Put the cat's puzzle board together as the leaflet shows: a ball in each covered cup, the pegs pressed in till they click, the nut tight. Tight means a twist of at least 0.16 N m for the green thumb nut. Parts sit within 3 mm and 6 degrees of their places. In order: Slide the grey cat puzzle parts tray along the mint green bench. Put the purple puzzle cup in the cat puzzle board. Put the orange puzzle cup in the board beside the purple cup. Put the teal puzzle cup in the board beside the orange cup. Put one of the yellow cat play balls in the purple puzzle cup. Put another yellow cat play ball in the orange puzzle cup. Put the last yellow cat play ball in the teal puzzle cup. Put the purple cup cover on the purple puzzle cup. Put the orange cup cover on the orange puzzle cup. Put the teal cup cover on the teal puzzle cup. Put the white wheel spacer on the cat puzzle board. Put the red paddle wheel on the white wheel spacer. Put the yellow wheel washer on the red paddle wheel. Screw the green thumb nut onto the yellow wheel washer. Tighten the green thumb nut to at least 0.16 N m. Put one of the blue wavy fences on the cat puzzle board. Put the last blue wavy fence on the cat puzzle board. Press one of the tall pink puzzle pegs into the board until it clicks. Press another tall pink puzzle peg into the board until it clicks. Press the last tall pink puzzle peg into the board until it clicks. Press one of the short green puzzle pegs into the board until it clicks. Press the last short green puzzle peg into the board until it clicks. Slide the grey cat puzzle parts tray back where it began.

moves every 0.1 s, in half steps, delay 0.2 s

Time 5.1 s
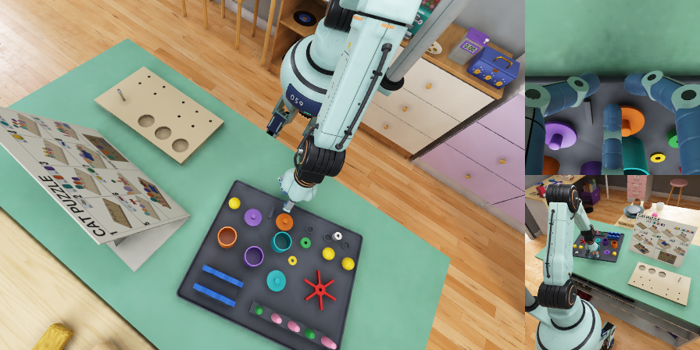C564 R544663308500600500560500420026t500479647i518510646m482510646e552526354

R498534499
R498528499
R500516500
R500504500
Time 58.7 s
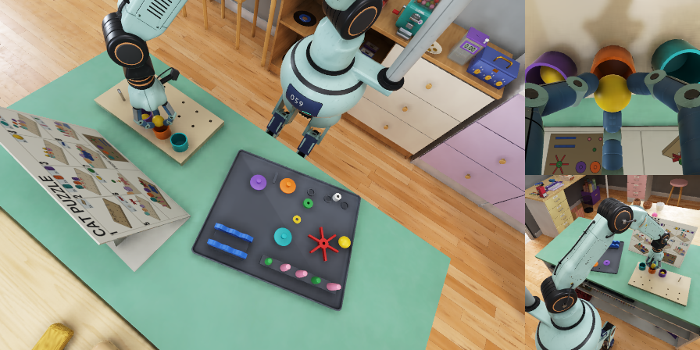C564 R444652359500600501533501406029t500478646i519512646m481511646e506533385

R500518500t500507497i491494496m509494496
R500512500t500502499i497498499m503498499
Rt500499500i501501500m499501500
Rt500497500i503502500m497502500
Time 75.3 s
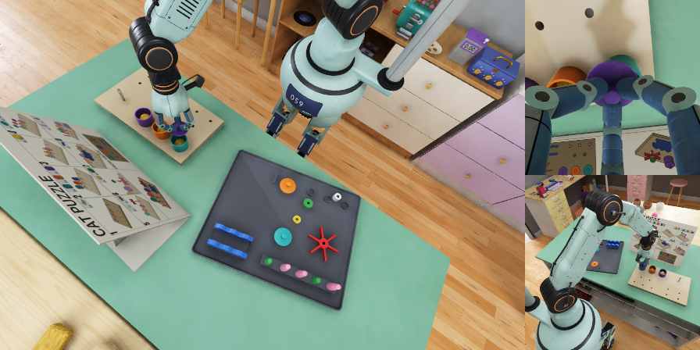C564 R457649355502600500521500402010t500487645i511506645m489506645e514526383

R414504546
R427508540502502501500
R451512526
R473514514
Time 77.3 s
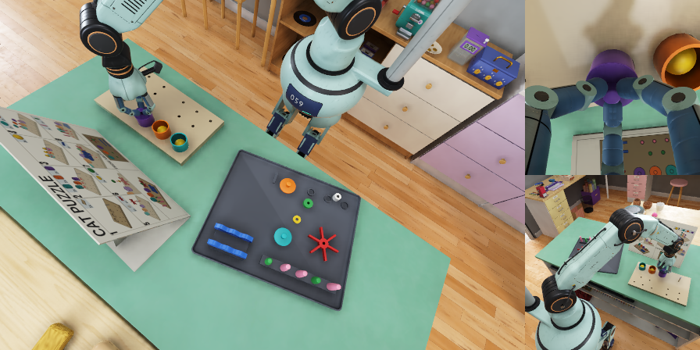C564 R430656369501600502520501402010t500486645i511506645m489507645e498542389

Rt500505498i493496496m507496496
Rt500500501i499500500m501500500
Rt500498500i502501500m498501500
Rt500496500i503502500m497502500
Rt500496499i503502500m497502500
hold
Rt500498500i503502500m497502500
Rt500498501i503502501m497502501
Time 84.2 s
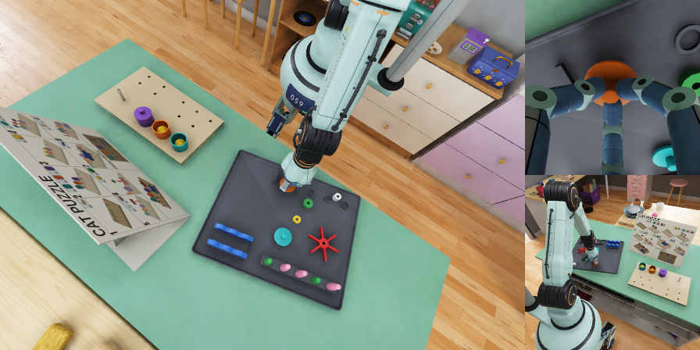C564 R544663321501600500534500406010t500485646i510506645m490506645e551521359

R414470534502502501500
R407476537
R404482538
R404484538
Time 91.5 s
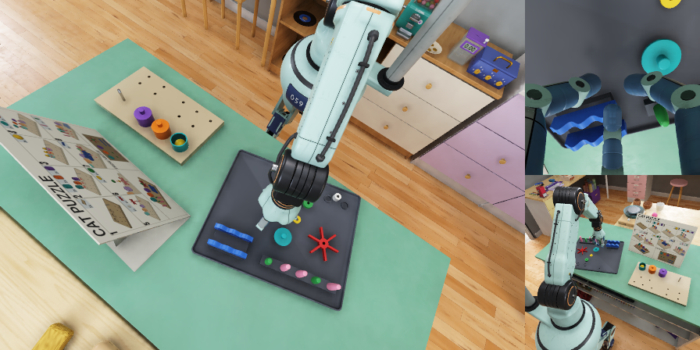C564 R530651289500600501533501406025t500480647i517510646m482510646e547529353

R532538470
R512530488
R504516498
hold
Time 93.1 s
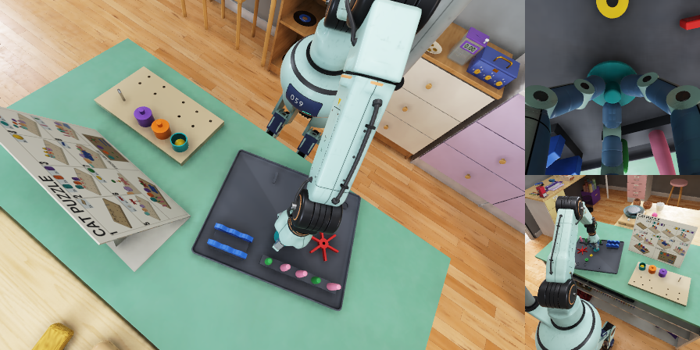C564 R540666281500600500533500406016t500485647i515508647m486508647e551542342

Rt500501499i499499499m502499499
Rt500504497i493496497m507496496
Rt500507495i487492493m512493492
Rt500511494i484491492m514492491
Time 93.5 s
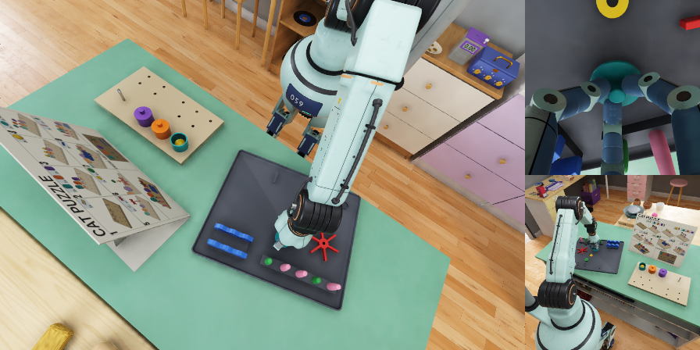C564 R540666281500600500533500406013t500489647i516509647m488507647e551542342

Rt500508496i488494494m511495494
hold
hold
R499486502
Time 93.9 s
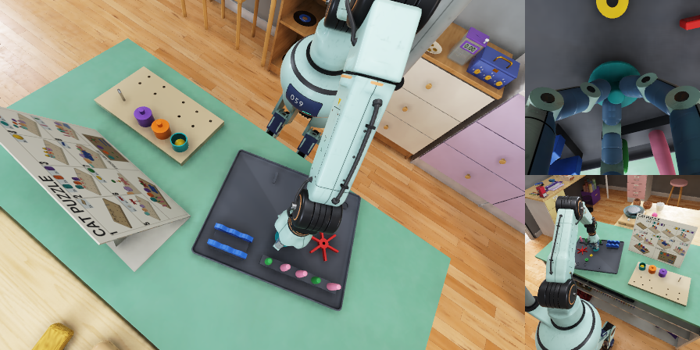C564 R540666281500600500533500406010t500489646i514508646m489505646e551542342

R493470507
R478458521
R458458538
R441462551
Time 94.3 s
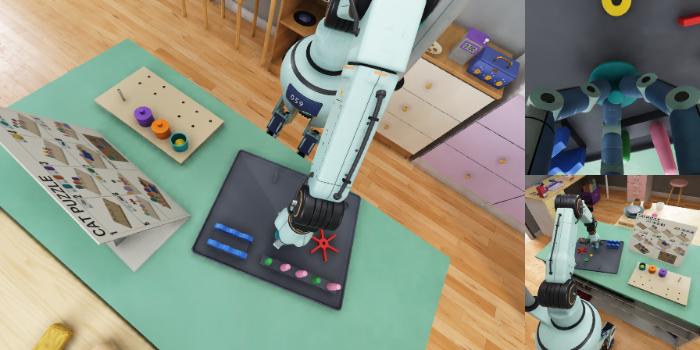C564 R539662282500600500533500406010t500489646i514508646m489506646e551540343

R430468561
R425474565
R424480566502502501500i488493493m512496493
R424486566i489493494m511496494
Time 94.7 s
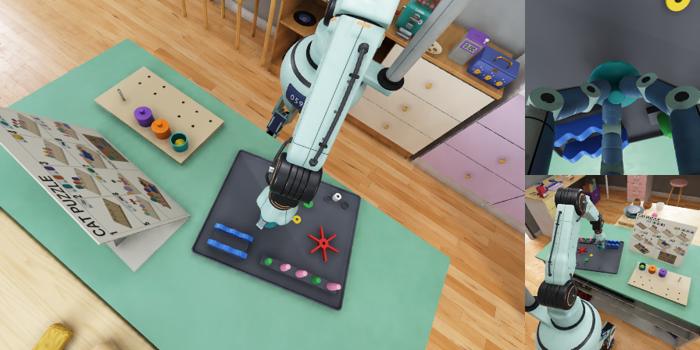C564 R525654293500600500533500406010t500489646i514508646m489506646e546531352

R423486565t500509496i487493493m513495493
R423488565t500508496i488493493m512496494
R423490568502502501500t500507497i488494494m511496495
R423494568
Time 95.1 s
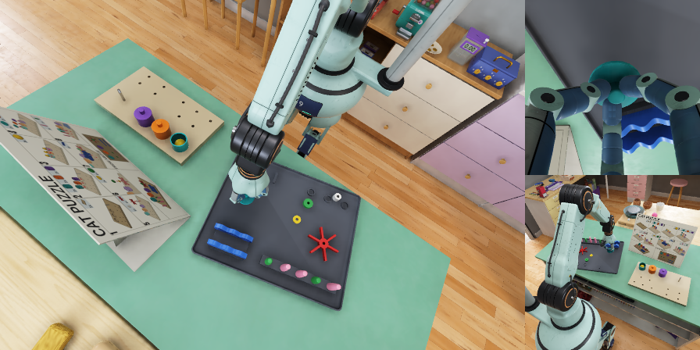C564 R508651307500600500532500405010t500490646i514508646m489506646e539525360

R424494566t500508496i487493493m512495494
R423494565502502501500t500507496i488493494m511496494
R422496567
R422498567
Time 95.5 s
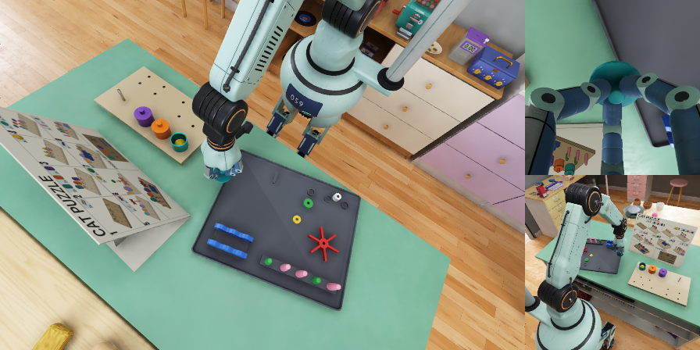C564 R491649322500600500531500405010t500490646i514508646m489506646e531523367

R424500566
R424502566500502500500t500507497
R425502565
R432504557
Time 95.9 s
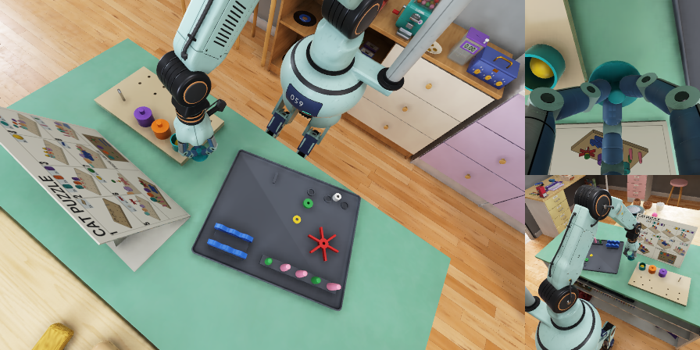C564 R474649337500600500530500405010t500490646i514508646m489506646e523524374

R445506548
R463512534
R480516518
R491510506
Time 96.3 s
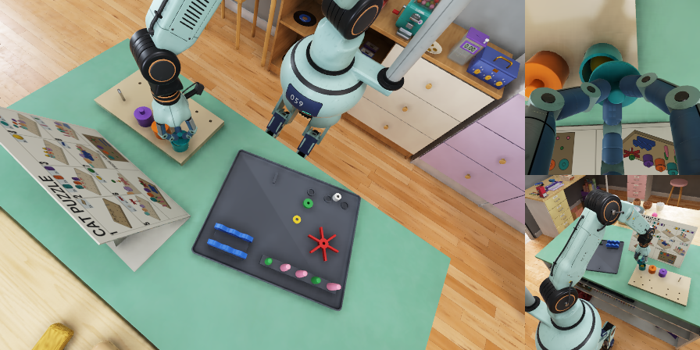C564 R460650348501600500530500405010t500490646i514508646m489506646e516526380

hold
R500500500502500501500
hold
hold
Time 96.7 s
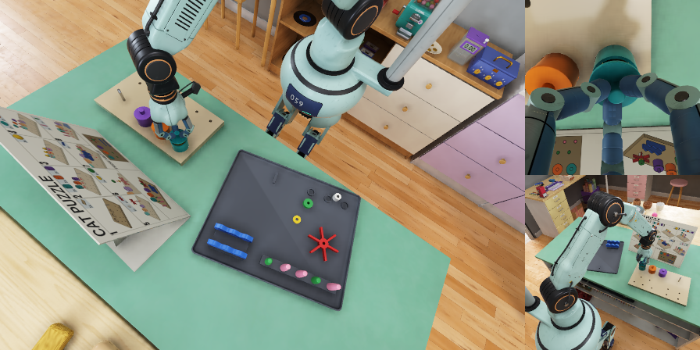C564 R459652350500600500530500405010t500490646i514508646m489506646e514528380

hold
R500504500499500497500
R498508499499500495500
R498510499
R500510500
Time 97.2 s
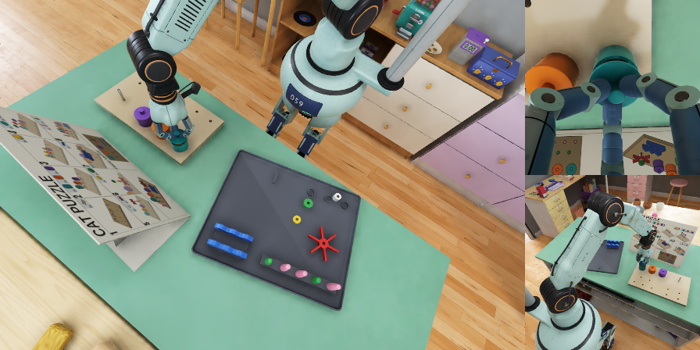C564 R459652350501600501530500405010t500490646i514508646m489506646e513529380

R500510500
R500508500
R500508500
R500510500i487494493m511497494
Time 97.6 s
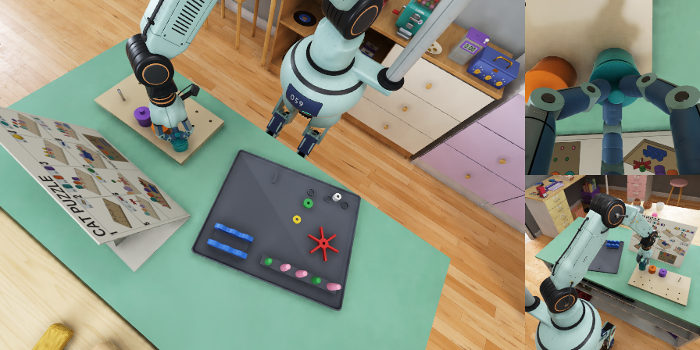C564 R459655349503600500530500405010t500490646i514508646m489506646e512530379

hold
Ri486494493m512496494
Rt500509495i485493492m514495493
Rt500510495i483492491m515494492
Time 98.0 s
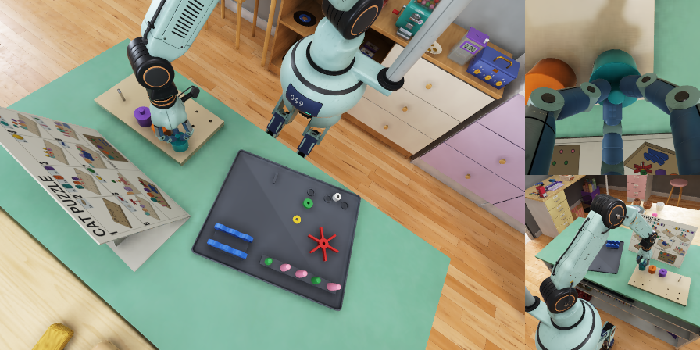C564 R458656350503600500530500405010t500490646i514508646m490506646e511531379

Rt500508496i487493493m512495494
Rt500502499i495498498m504498498
Rt500499500i501500500m499501500
Rt500496500i503502500m497502500
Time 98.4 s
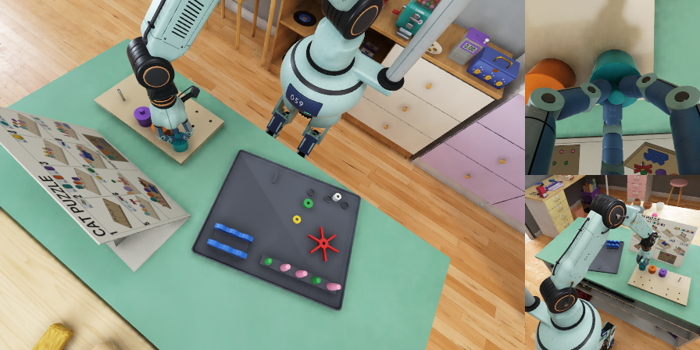C564 R459656350503600500530500405009t500490646i514508646m490506646e511531379

Rt500495500i504502500m496503500
Rt500486500i510506500m490506500
Ri507504500
Rt500489501i503502501m492504501
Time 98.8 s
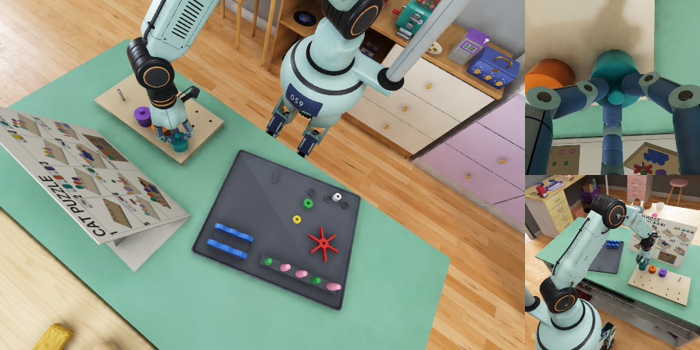C564 R458656350503600500530500405016t500486646i517509646m487508646e511531379

Rt500496501m497502501
Rt500500501m498501501
Rt500502500i499500500
hold
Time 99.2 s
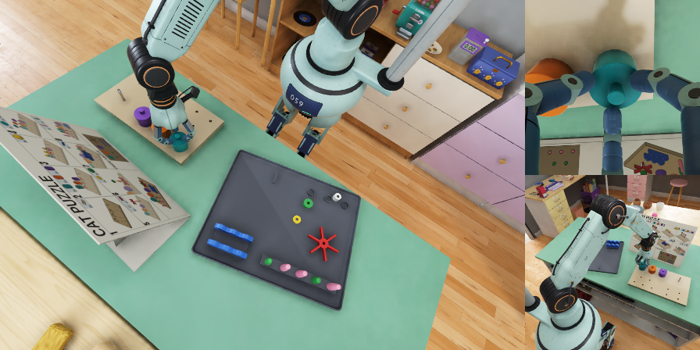C564 R459656349503600500530500405035t500473647i523513647m479512646e511531379

hold
R500490500i499500500
R503478499
R515474495
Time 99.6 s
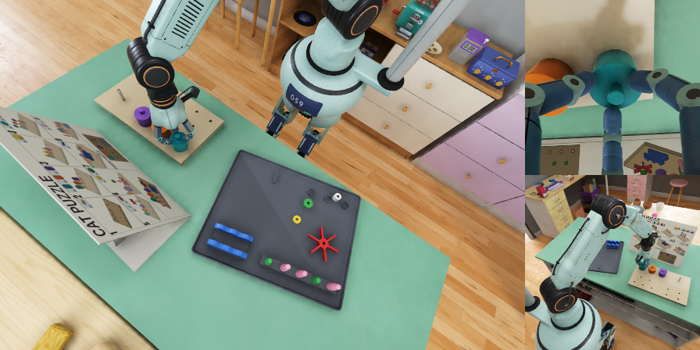C564 R458656349503600500530500405034t500475647i522513647m479512646e511531379

R531474491t500501500i499499500m501499500
R557482483500496500500t500504499i494496498m505497498
R580490476498494499500t500501500i499499500m501500500
R596496469498494499500m501500500
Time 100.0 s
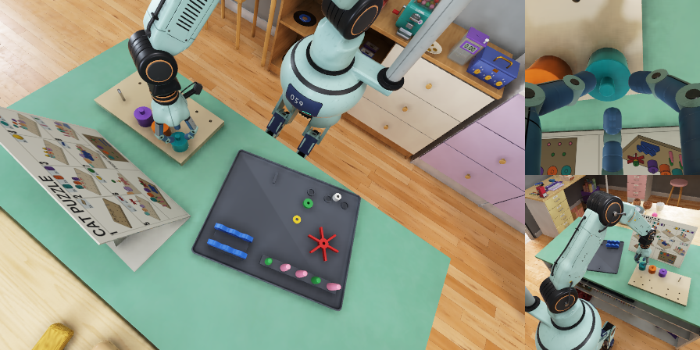C564 R462651349502600500530500405034t500475647i521512647m478513647e515527380

R603498469500494500500
R606498468500492500500
R606498468500490500500
R604500467501490498500
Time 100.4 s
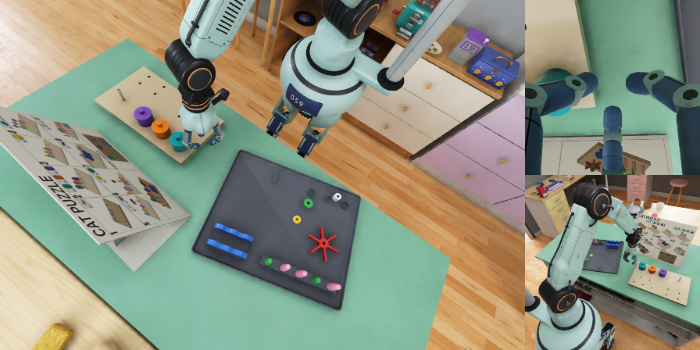C564 R482649343502600500534499406030t500477646i519511647m480512646e525520378

R603502469499490497500
R603504469498488499500
R606502468500488500500
R606502468501490498500
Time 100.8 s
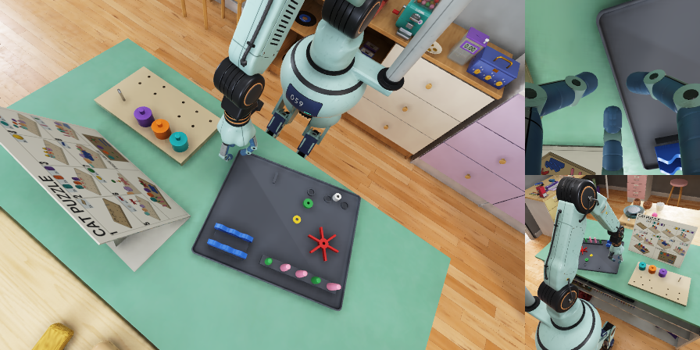C564 R505649336502600500541500409030t500477647i520511647m480512646e536515375

R603504469499490497500
R606506468498488499500
R604506467498488499500
R603508469499490497500
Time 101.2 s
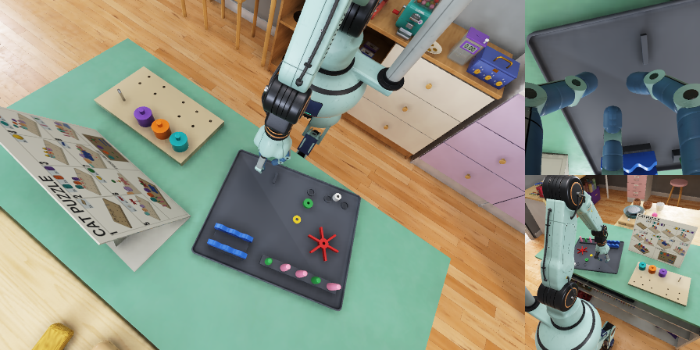C564 R528650330501600501549500413030t500477647i520511647m480512646e546513372

R603510469501490498500
R604512467500490500500
R604512467498490499500
R603514469499492497500
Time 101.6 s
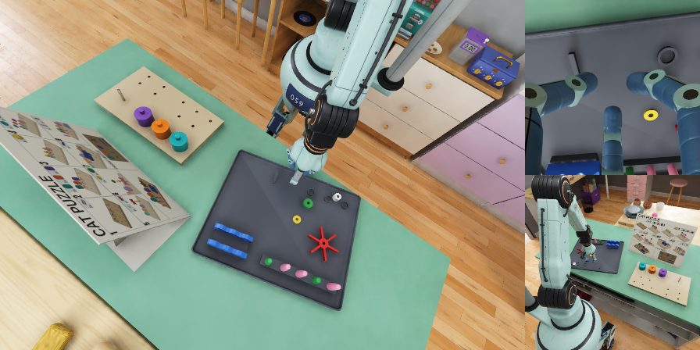C564 R548651324501600500555500416030t500477647i520511647m480512646e556513367

R600520470499492497500
R590526471498494499500
R578530475498496499500
R550530484499496497500
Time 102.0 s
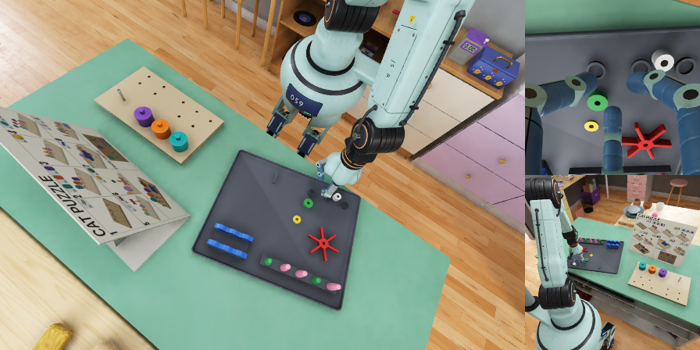C564 R571654318500600501561500420030t500477647i520511647m480512646e567517361

R523528493
R508518498
hold
R500500500500500500500
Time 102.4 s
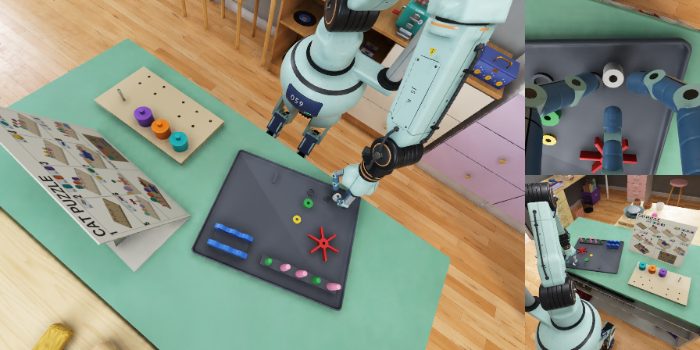C564 R585661313501600500563500423030t500477647i520511647m480512646e573522354

hold
R498502499
R498514499
R499526502502500501500i499500500
R500530500t500504499i495497498m505497499
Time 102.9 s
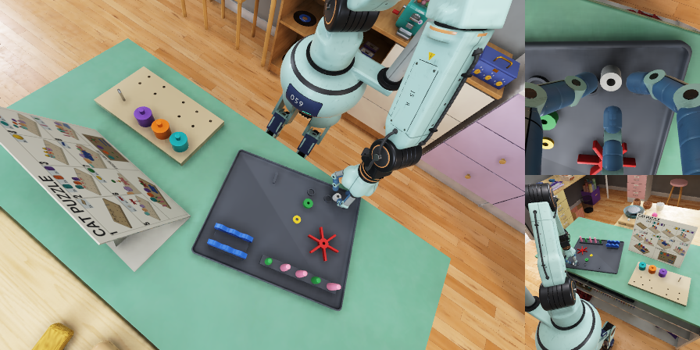C564 R585662313501600500563500423030t500477647i520511647m480512646e573523354

R500526500t500502500i499499500m502499500
R499516502t500505499i494496498m505497498
Rt500499500i501500500m499500500
R500500500t500500501i501501501m499500501
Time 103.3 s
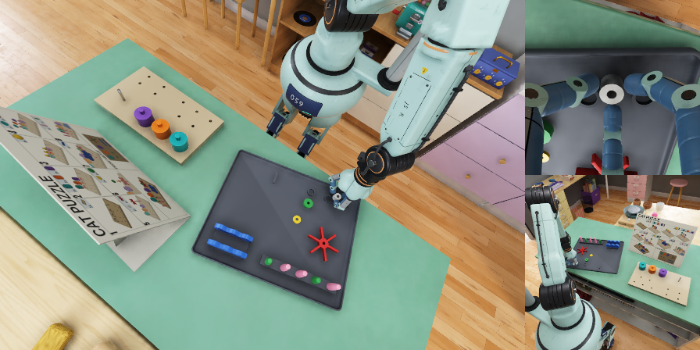C564 R585668313500600501563501423025t500479646i517510646m483510646e574527350

Rt500503501i498499501m502499501
hold
Rt500506500i496498500m504498500
Rt500506500i495497500m504498500
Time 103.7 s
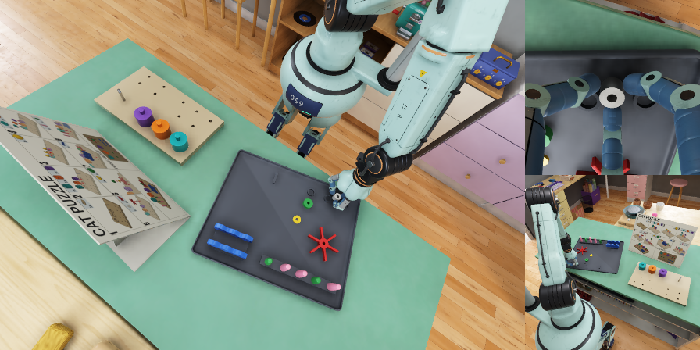C564 R585669313500600501563501423024t500480647i517510647m482510646e574527350

Rt500503498i496498498m504498498
Rt500507496i489494494m510494495
Rt500512493i484490489m516490490
Ri484490490
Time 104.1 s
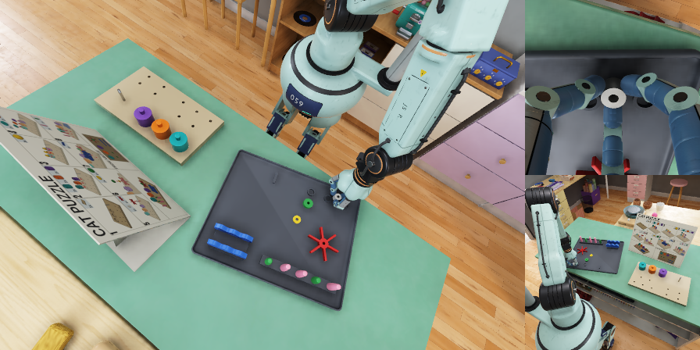C564 R585669313500600501563501423018t500484648i515509648m485509647e574527350

Rt500512494
Ri485491491m515492491
hold
hold
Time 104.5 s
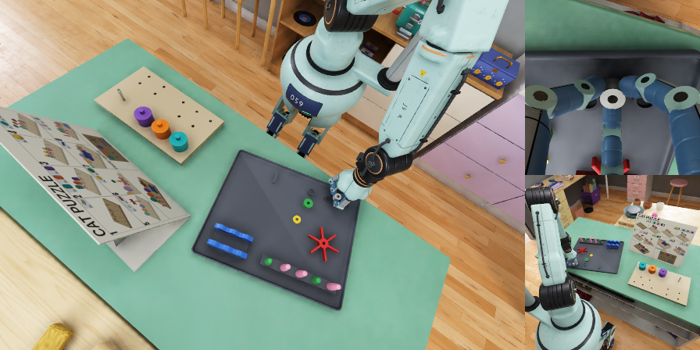C564 R585669313500600501563501423016t500484646i513507646m486508646e574527350

R497486501
R490470505
R467460515
R442458526
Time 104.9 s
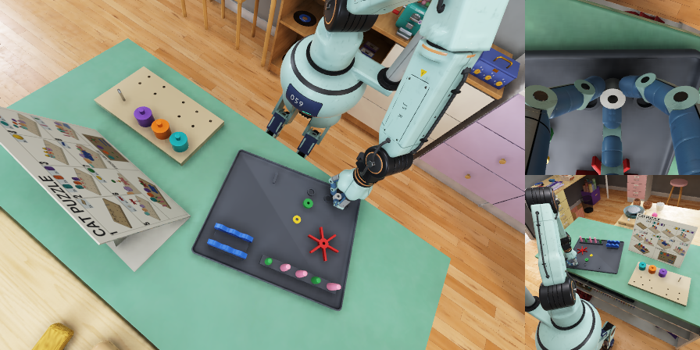C564 R585668313500600501563501423015t500484646i513507646m486508646e574526350

R423462535
R412468540
R407476542
R407480542
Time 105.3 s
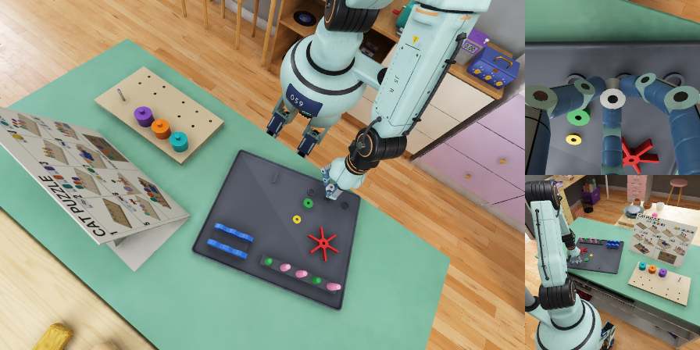C564 R574659318501600501563500423015t500484646i513507646m486508646e567518358

R404482542501500503500
R404484542
R404488542
R404490542
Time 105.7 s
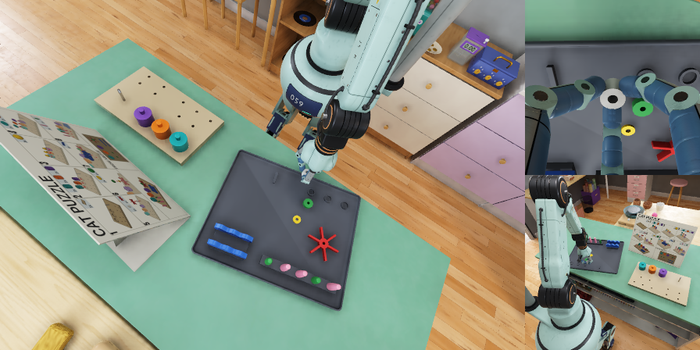C564 R553654327501600500563500423015t500484646i513507646m486508646e557513367

R404490542i484492491m515493492
R404490542
R402492541
R401492543
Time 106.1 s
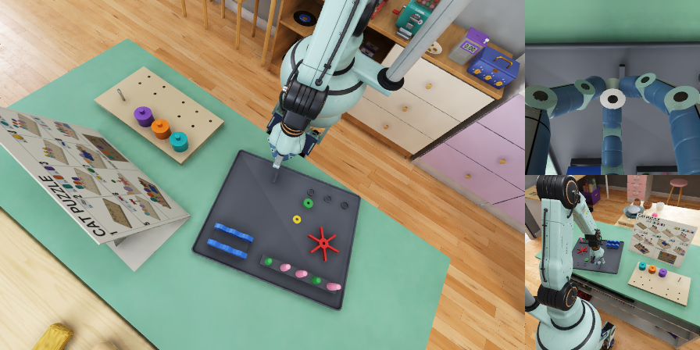C564 R532651336501600500563500423015t500484646i513507646m486508646e548511374

R401494543
R404494542
R402494541
R402494541
